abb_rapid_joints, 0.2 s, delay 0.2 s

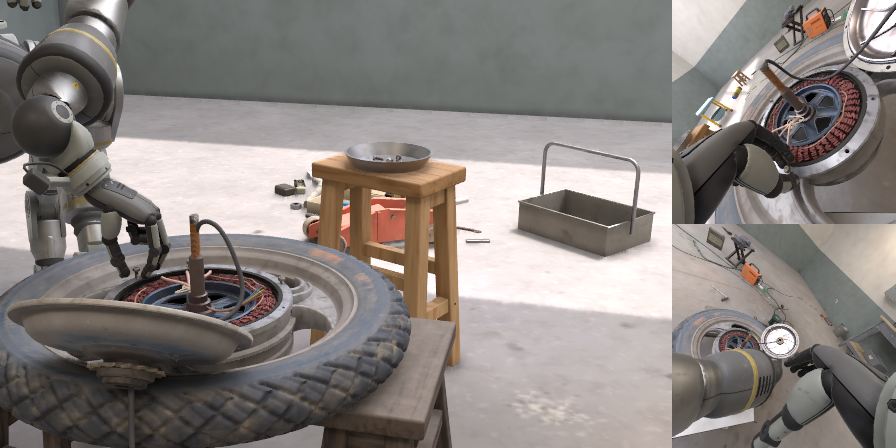R joints 30 -1 -66 135 -52 -98 40, 427 64 646, 0 0 -100, 100 0 0, 81, tips 13 -10 103, 18 89 104, 3 90 105, -11 90 102, -24 88 86. L joints 54 2 -34 66 -35 -75 109, 601 131 330, 0 0 -100, -45 -89 0, 14, tips 12 -26 105, 20 -52 105, 5 -52 105, -8 -34 55, -18 -33 49. Torso joints 22. Camera 1586 -136 713, -83 46 -31, 49 87 0
T_ROB_R: MoveAbsJ [29.7,-0.9,-65.7,135.1,-51.7,-97.6,39.7], vmax, fine, tool0;
T_ROB_R: g_MoveTo 80.6;
T_ROB_R: Set_thumb [12.5,-10.3,103.3];
T_ROB_R: Set_index [17.8,89.0,104.3];
T_ROB_R: Set_middle [3.3,89.6,105.3];
T_ROB_R: Set_ring [-10.6,89.9,102.2];
T_ROB_R: Set_little [-23.7,87.8,85.8];
T_ROB_L: MoveAbsJ [53.7,2.4,-33.7,65.8,-34.5,-74.9,108.6], vmax, fine, tool0;
T_ROB_L: g_MoveTo 13.8;
T_ROB_L: Set_thumb [12.4,-26.0,104.8];
T_ROB_L: Set_index [19.7,-52.3,105.2];
T_ROB_L: Set_middle [5.3,-52.4,105.2];
T_ROB_L: Set_ring [-8.1,-33.7,55.2];
T_ROB_L: Set_little [-18.3,-33.4,49.3];
Set_torso [21.7];

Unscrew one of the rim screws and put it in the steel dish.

T_ROB_L: MoveAbsJ [52.5,20.7,-48.8,77.6,-25.3,-50.2,81.4], vmax, fine, tool0;
T_ROB_L: Set_thumb [12.4,-26.1,104.7];
T_ROB_L: Set_middle [5.3,-52.9,105.5];
T_ROB_L: Set_ring [-8.2,-32.9,54.7];
T_ROB_L: Set_little [-18.1,-33.3,48.8];
